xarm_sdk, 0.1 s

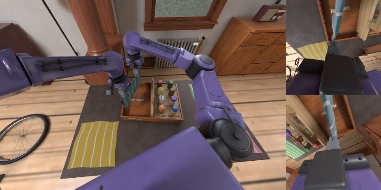R 559 -197 205, -5 -6 -100, 73 68 -8, 2. L 438 -66 203, -5 -5 -100, -73 -68 7, 2. Base. Head -25 55. Camera 115 -31 641, 52 -24 -82, -42 -91 0
right.set_servo_cartesian([559.1, -196.8, 204.8, -175.6, 0.4, 132.8])
right.set_gripper_position(19)
left.set_servo_cartesian([438.2, -66.0, 203.0, 175.9, 0.0, -47.3])
left.set_gripper_position(19)
base.move(0.0, 0.0, 0.0)
head.move(-25.1, 55.0)

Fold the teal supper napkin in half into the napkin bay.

right.set_servo_cartesian([550.2, -220.9, 203.5, -173.5, 0.5, 142.8])
right.set_gripper_position(28)
left.set_servo_cartesian([408.0, -112.1, 201.8, 173.8, -0.1, -37.3])
left.set_gripper_position(28)
head.move(-25.0, 54.9)
